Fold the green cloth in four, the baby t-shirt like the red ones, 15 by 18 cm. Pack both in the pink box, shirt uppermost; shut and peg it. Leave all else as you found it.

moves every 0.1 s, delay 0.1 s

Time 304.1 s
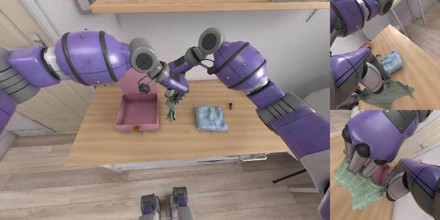C555 R508586349498597522400500494000t515537624i521549625m504547625r488547621e580563293 L509586325500600509400500494000t513468623i521455624m504454625r487453621e416533295 E495555

B503515500
B502512500
B501510500
B501507500
B501505500
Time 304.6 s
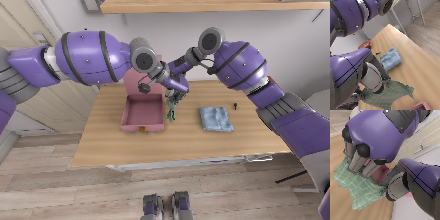C555 R508586349498597522400500494000t515537624i521549625m504547625r488547621e580563294 L509586325500600509400500494000t513468623i521455624m504454625r487453621e416533296 E495555

B501503500
hold
hold
hold
R500500500 L500500500
hold
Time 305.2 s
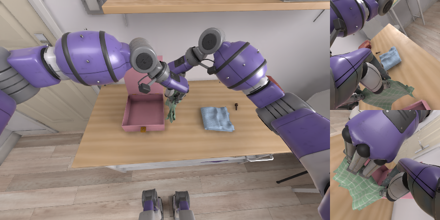C555 R508586349498597522400500494000t515537624i521549625m504547625r488547621e580563294 L509586325500600509400500494000t513468623i521455624m504454625r487453621e416533295 E495555

hold
hold
hold
hold
hold
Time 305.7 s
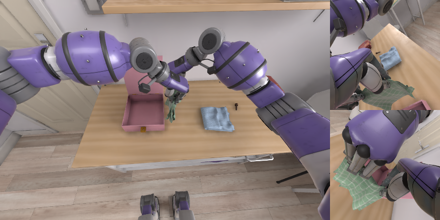C555 R508586349498598522400500494000t515537624i521549625m504547625r488547621e580563294 L509586325500600508400500494000t513468623i521455624m504454625r487453621e416533295 E495555

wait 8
R504503503 L504503502501500500500
R508506505 L507506504503500500500
R509509507499500500500 L508508505504500500500
R507510508 L507508506504499500500
R504510508 L505510507503499500500
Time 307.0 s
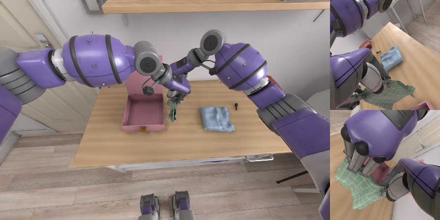C555 R511589352498598521400500494000t515537624i521549625m504547625r488547621e580564293 L512589327500599513400500494000t513467623i521455624m504454625r487453622e419535296 E495555

R501511509499500499500 L501512508503500501500
R497514511 L498514509
R494515512 L495515510500500500500
R492515509499500500500 L492514509
R490512507 L489512506498500499500
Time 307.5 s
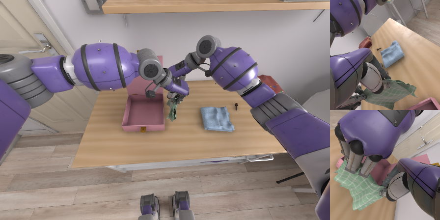C555 R509596357499598519400500494000t515537624i521549625m504547625r488547621e575565295 L511596332499599514400500494000t513467623i521455624m504454625r487453622e420538296 E495555

R488508503499500500500 L488509502
R486506501498500500500 L486507500498500500500
R485505500498500500500 L484505499498500500500
R483504499498500500500 L483504499498500500500
R483503499498500500500 L483503499498500500500e488498494
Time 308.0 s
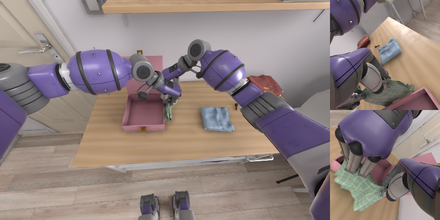C555 R502600357499599516400500494000t515537624i521549625m504547625r488547621e569566297 L503600332500599511400500494000t513467623i521455624m504454625r487453622e415541293 E495555

R482502499 L483502499498500500500
R483502500499500500500 L483501499498499500500
R483501499499500500500 L483501498
R484501499499500500500 L484500499499500500500
R485501499499500500500 L485501499498500500500
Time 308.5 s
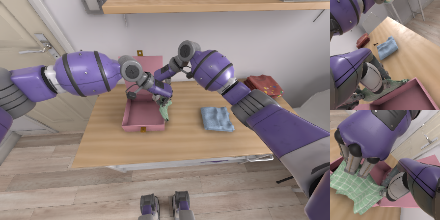C555 R493601356499599513400500494000t515537624i521549625m504547625r488547621e563566299 L494601332500600508400500493000t513467623i521455624m504454625r487453622e409541290 E495555

R491500500 L491501500
L496500500
hold
hold
hold
hold
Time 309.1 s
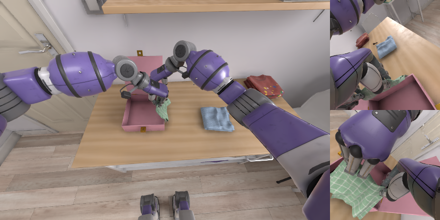C555 R490601356499599513400500494000t515537624i521549625m504547625r488547621e561565299 L492601332500600507400500493000t513467623i521455624m504454625r487453622e407541289 E495555

R496504501499500500500 L496503500
R493507500 L492507499499500500500
R490508500499500499500 L490509499
R490509500499500499500 L490509499499500500500
R490510500499500500500 L489510500498500500500
R490511500498500500500 L488511500
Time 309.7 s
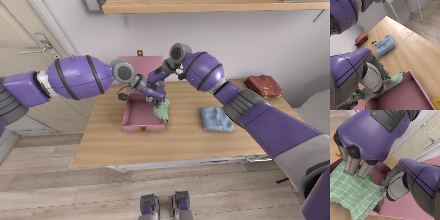C555 R486604356500599510400500494000t515537624i521549625m504547625r488547621e556566300 L488604331500600505400500493000t513467623i521455624m504454625r487453622e405543287 E495555

R489512500 L488512500498500500500
R488512500499500500500 L488512499
R488514500498500500500 L488514499498500500500
R488515500 L487515500
R488517500 L487517499499500500500e496505495
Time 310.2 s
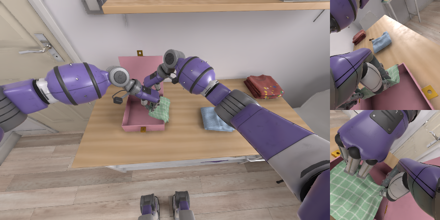C555 R480611356500600507400500494000t515537624i521549625m504547625r488547621e549567300 L482611331500600502400500494000t513467623i521455624m504454625r487453622e403547284 E495555

R488518499499500500500 L487518499499500500500e497505496
R488519499 L488518499
R487519499 L487519499499500500500
R486518499 L486518499
R486517500500500500500 L485517499
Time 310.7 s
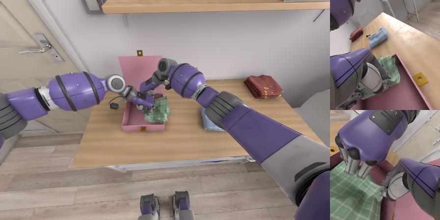C555 R474620355500600506400500494000t515537624i521549625m504547625r488547621e541568299 L475620331500600500400500494000t513467623i521455624m504454625r487453622e402551281 E495555

R485516499 L485516499
R485515499 L485515498
R485513499e482493501 L485514498
R486511500e483490502 L486512499
R487509500e483490502 L486510500
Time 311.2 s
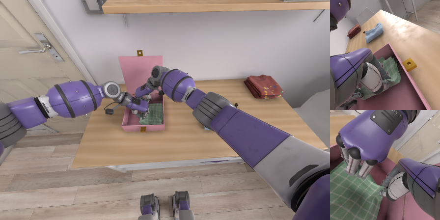C555 R466628355500600505400500494000t515537624i521549625m504547625r488547621e531566299 L467629330500600500400500494000t513467623i521455624m504454625r487453622e400554278 E495555

R487509499e482491501 L487509499
R487508499e478491501 L487508499
R488507500e475489498 L488507499
R489505501e472486497 L488506499
R492503499e472485497 L489505499
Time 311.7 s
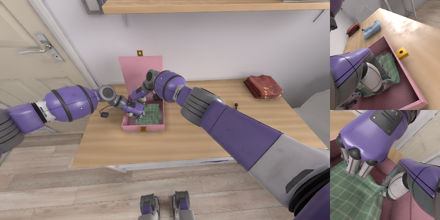C555 R459633355499600505400500494000t515537624i521549625m504547625r488547621e519560299 L461633330500600500400500494000t513467623i521455624m504454625r487453622e398556276 E495555

R496502499e482490498 L493503499
R498501499e492496499
Re498500500
hold
hold
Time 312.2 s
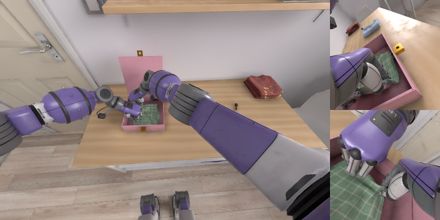C555 R458633354500600505400500494000t515537624i521549625m504547625r488547621e514557298 L458634330500600500400500494000t513467623i521455624m504454625r487453622e398556275 E495555

hold
R501499501t506539479e509506502 Lt507463482
R502499500t504529487i498484492m501496496r499505501e516510503 L500501500t505471488i498512493m501504496r500495501
R502501499500500501500t501508497i500505500m500510500r499515501e513508502 Lt503491498i500493500m500489499r499485501
R501501499500500502500t500492500i500516500m500515500r499518500e505504502 L500501499t502505501i500481502m500483501r500483501
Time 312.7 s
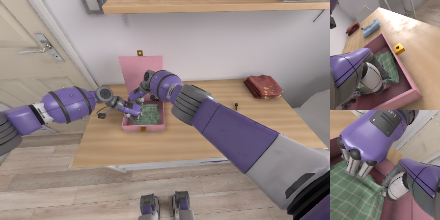C555 R458633354500600506400500494000t515537624i521550625m504548625r487549622e519560298 L458634330500600500400500494000t513466623i521454624m504452625r487450622e398556275 E495555

R499502499t500487501i500515500m500519501r501512500e503502500 L500501499t502509502i500479501m500485500r501489499
R498501499500500503500t500484502i500515500r501509500 L499502500t501512502i499481500m500486500r501492499
R498501499500499503500t500493501i500507500m500507500 L498501501t500505501i500493500m500493500
R498501499499500503500t500499500i500502500m500501500r500503500 L497501500r500496500
R496501499499500502500 L496500500i500502501m500500501
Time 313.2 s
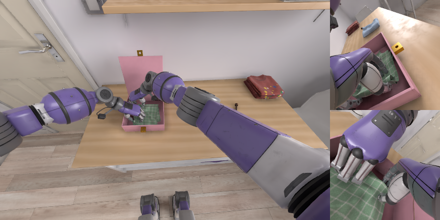C555 R457634354495600505400496493028t515525624i521568625m504568625r488568622e519560298 L458634330500600500400500494028t515474624i521431625m504432625r488433621e397556274 E495555

R496500499500500502500 L495500500m500501500
R497499499 Li500501500
hold
hold
hold
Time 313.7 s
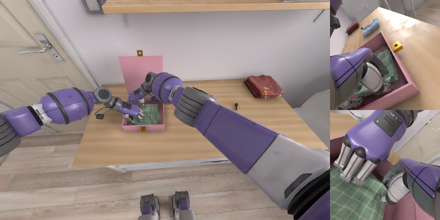C555 R456634354493600505400493493026t515526624i521568625m504567625r488568622e518560298 L456634329500600500400500494026t515474625i521433625m504433625r488432622e397556274 E495555

R502490501e519501507 L501491500
R504481500500500499500 L502481500
R506475498500500498500 L503474500
R506474498500500498500 L504473499e493485501
R506471499501500497500 L505471500e494483502
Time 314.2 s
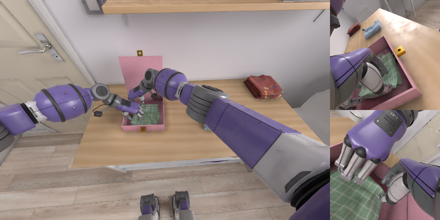C555 R458626353495600506400495494026t515526624i521568625m504567625r488568622e531560302 L457627329500600500400500494026t515474625i521433625m504433625r488432622e394551274 E495555

R507471499501500497500 L506471499
R511471499501500497500 L510472499
R517475499 L514476498
R525477500501500499500 L522478499
R533478500 L529479498
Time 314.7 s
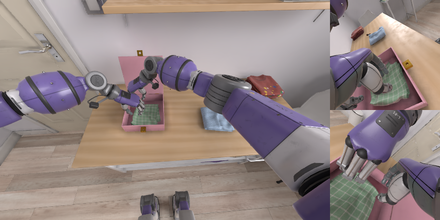C555 R464612353500600508400500494026t515526624i521568625m504567625r488568622e545555306 L462613329500600500400500494026t515474625i521433625m504433625r488432622e394545276 E495555

R540481500 L535482498
R542485500e542493498 L536487497e514493516
R543490499500499500500e540494495 L537491497
R543492499e537496493 L536494497
R541495499e533498491 L534496498
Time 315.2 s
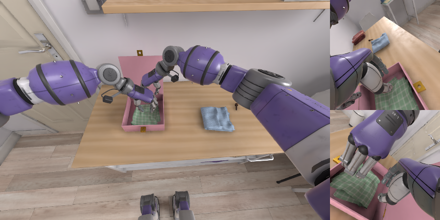C555 R485603353500600509400500493026t515526624i521568625m504567625r488568622e566552304 L480605327500600500400500494026t515474625i521433625m504433625r488432622e401542284 E495555

R542496500e532498490 L534497497
R541496499500500500500e530497489 L533497497
R540496499e529497488 L533498497
R537497499e525497489 L530498497
R537499499e523497489 L529499497
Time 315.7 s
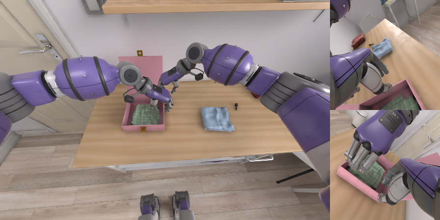C555 R506601352499600510400500493026t515526624i521568625m504567625r488568622e582551299 L498604326500600500400500494026t515474625i521433625m504433625r488432622e412542292 E495555

R533498499 L526498498
R533498499 L526499498
R530499499 L524499498
R528500499 L522500498
R527500499 L521500498
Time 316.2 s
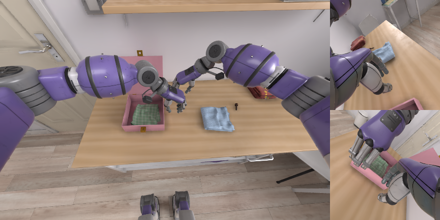C555 R523600352499600509400500493026t515526624i521568625m504567625r488568622e591550293 L511603325500600500400500494026t515474625i521433625m504433625r488432622e421543296 E495555

R525500499 L520500498
R515500499 L512499499
hold
L499500500
hold
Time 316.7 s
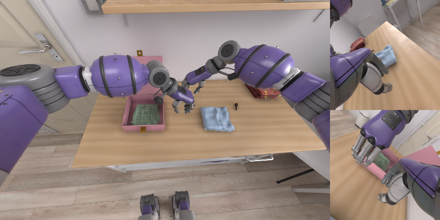C555 R531600351499600509400500493026t515526624i521568625m504567625r488568622e595549290 L518603324500600500400500494026t515474625i521433625m504433625r488432622e426543298 E495555

R502500500t500497500i500503500m500503500r500503500 L502501500t500502500i500497500m500497500r500497500
R508502499499501499500t500493500i500507500m500507500r500507500 L510501500500500498500t500507500i500493500m500493500r500493500
R514505498498502497500 L520503499500501497500
R517509497498502496500 L526505498500501496500
R519511497497501495500 L528508499500501496500e521508503
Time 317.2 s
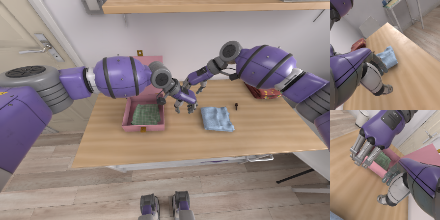C555 R535602351502600507400503495039t515520624i521574625m504573625r488574622e596549289 L523604324503600500400503495039t515480625i521427625m504426625r488426622e431546298 E495555

R520514496497502494500 L530511498500502495500e522511502
R521517496497502494500 L532514498501502494500e524515500
R519520496497502494500 L531517498501502493500e523519498
R517521497497502493500 L529518499501502493500
R515524496498502493500 L526522498500502494500
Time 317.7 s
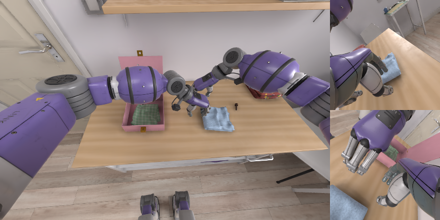C555 R546610348512599502401513498040t515519624i521575625m504574625r488575622e597550288 L539611323513599500401513498040t515481625i521426625m504426625r488425622e443554298 E495555

R513524496499502494500e501503498 L523523498500501494500
R511525496500501495500e500503498 L520525498500501495500
R508524497500501496500 L515525499501501496500
R505523497500501497500 L512524499501500496500
R504521498500501497500 L509523499500500496500
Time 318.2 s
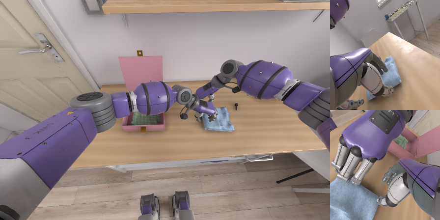C555 R552623346522598500402522500040t515519624i521575625m504574625r488575622e597553287 L550623322521598500402521500040t515481625i521426625m504426625r488425622e452565293 E495555

R502512498 L506513499
R501504499 L502505500
L500500500501500500500
hold
L500500500
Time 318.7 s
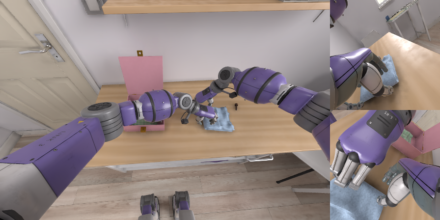C555 R553627346524597500403524501040t515519624i521575625m504574625r488575622e596554287 L552628322524597500403524500040t515481625i521426625m504426625r488425622e454568291 E495555

hold
hold
hold
L500499501
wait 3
R500503501 L501503499
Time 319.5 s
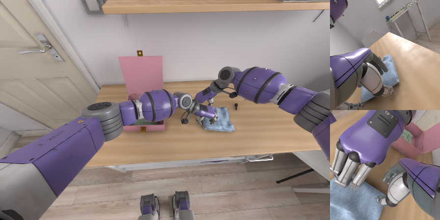C555 R553627346524597500403524501040t515519624i521575625m504574625r488575622e596554287 L552628322524597500403524500040t515481625i521426625m504426625r488425622e454568291 E495555

R500506501 L501506499
R500508500 L500508500
R500509500 L499508501
R501510500 L500510500
R502511500 L501511500
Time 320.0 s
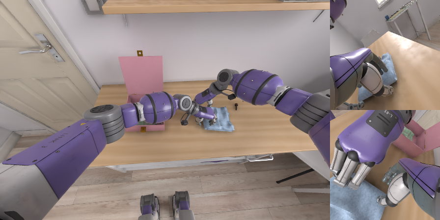C555 R553631346524597500403524501040t515519624i521575625m504574625r488575622e595556287 L552632322524597500403524500040t515481625i521426625m504426625r488425622e456570290 E495555

R503511501 L502512500
R502511501 L503511500
R504508500 L504508500
R505504500 L505504501
R508501501 L507502500
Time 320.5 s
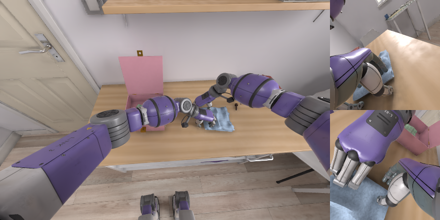C555 R555636346524597500403524501040t515519624i521575625m504574625r488575622e594558287 L554636322524597500403524500040t515481625i521426625m504426625r488425622e460572288 E495555

R508501501 L508502500
L506502500t500499500
R502500500
hold
hold
hold
